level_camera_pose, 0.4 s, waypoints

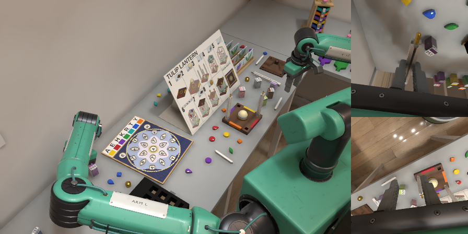R 445 912 1019, 0 100 0, -80 0 -60, 41. L -362 1040 696, -29 86 -42, 82 -1 -58, 13. Base. Camera 1176, -1 73 68, 100 1 0
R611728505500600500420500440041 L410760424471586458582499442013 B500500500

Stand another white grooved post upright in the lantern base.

L442748439473588461582499442000
